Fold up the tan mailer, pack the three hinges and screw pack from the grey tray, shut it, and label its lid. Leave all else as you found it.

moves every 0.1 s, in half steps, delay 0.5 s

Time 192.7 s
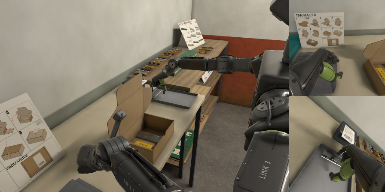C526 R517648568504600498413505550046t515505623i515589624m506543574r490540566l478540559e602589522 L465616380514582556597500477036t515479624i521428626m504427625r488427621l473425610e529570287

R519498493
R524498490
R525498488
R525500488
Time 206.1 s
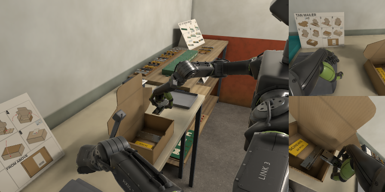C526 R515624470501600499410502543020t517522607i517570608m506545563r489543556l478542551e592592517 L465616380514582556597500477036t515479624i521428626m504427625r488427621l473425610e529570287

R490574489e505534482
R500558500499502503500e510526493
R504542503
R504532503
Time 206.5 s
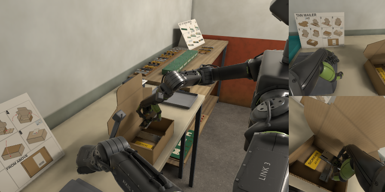C526 R501629449502600499410502543020t517522607i517570608m506545563r489543556l478542551e572595501 L465616380514582556597500477036t515479624i521428626m504427625r488427621l473425610e529570287

R503530501
R503528501
R503520501
R503508501
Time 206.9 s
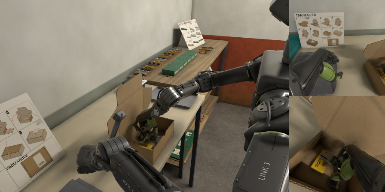C526 R499643446501600499410501544020t516522607i518570608m506545563r490543556l478542551e571601496 L465616380514582556597500477036t515479624i521428626m504427625r488427621l473425610e529570287

hold
hold
hold
hold
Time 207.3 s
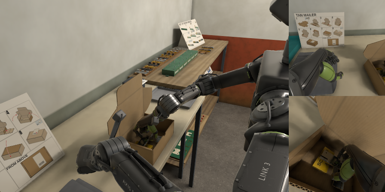C526 R499650446501600499410501544020t516522607i518570608m506545563r490543556l478542551e573604495 L465616380514582556597500477036t515479624i521428626m504427625r488427621l473425610e529570287

hold
R504496503
hold
R504496503
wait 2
R503498501t500505498i501494497
Rt500502499i500498499
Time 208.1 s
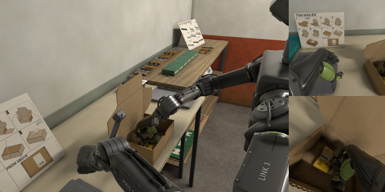C526 R499651446501600499410501544020t516522607i518570608m506545563r490543556l478542551e573605495 L465616380514582556597500477036t515479624i521428626m504427625r488427621l473425610e529570287

Rt500499500i500501500
Rt500496500i500503500
Rt499494501i500505500
Rt499495500i499507500m500499505r500498504l501499504
Rm500498507r500499504l500499503
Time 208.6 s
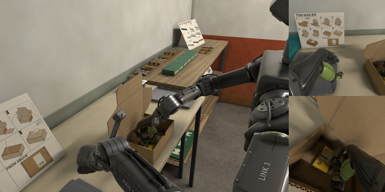C526 R499651447501600499410501544020t516522607i518570608m506545563r490543556l478542551e573605495 L465616380514582556597500477036t515479624i521428626m504427625r488427621l473425610e529570287

Rt500499499m500498508r500498507l501498506
Ri499500499m500500506l500500503
Rr500499505l500500503
R503494501m500500502r500500502l500500502
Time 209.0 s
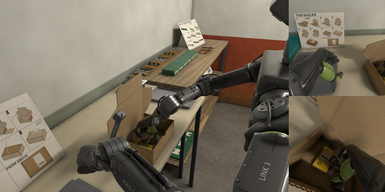C526 R499651447501600499410501544027t516518608i517574608m506545563r490543556l478542551e573605495 L465616380514582556597500477036t515479624i521428626m504427625r488427621l473425610e529570287

R503478501r500500502
R505456502501498502500m500500501
R509432505504494507500l501500501
R512416505505492511500e495464522
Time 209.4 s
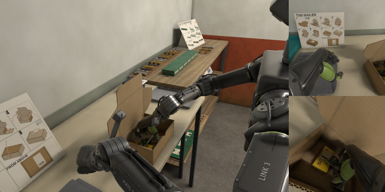C526 R499651447501600499410501544029t516516607i516578608m506543572r490540563l478540557e573605495 L465616380514582556597500477036t515479624i521428626m504427625r488427621l473425610e529570287

R513408509506492513500e495456525
R513408509504492512500l500499501
R512424507503494510500
R509444505504496507500
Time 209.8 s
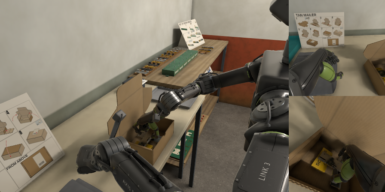C526 R499645447499600500410500543029t516516607i516577607m506543574r490540566l478540559e573604496 L465616380514582556597500477036t515479624i521428626m504427625r488427621l473425610e529570287

R505468502
hold
R503498501500498500500
hold
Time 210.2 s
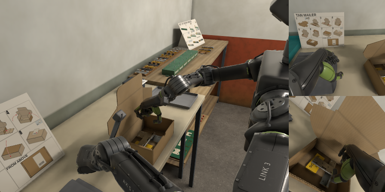C526 R501626449490599503408490537029t516516607i516577607m506544574r490540566l479539560e572595501 L465616380514582556597500477036t515479624i521428626m504427625r488427621l473425610e529570287

R503498501
hold
Lt500503501i500495501m500504498r500501500
Lt499513502i498484502m501517487r500512495l500505499
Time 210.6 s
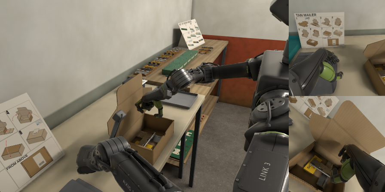C526 R502620449488599504408487536029t516516607i516577607m506544574r490540566l478539560e572593502 L465616380514582556597500477036t515479624i521428626m504427625r488427621l473425610e529570287

Lt500525501i496474500m501525471r501529476l504525489
Lt500528498i495475497m502523457r502531456l507536470
Lt500520496i496484496r501517458l505527455
Lt500509497m501503481r501503474l501509466
Lm500500493r501500491l500500482
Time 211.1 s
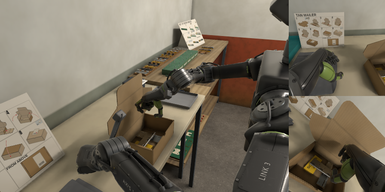C526 R502620449488599504407487535029t516516607i516577607m506544574r490540566l478539560e572593502 L465616380514582556597500477037t515480625i521427626m504428625r488427621l473425610e529570287

Lm500499496r500500498l501500496
Lr500500498l501500498
Lr500500498
Lr500500498l500500499
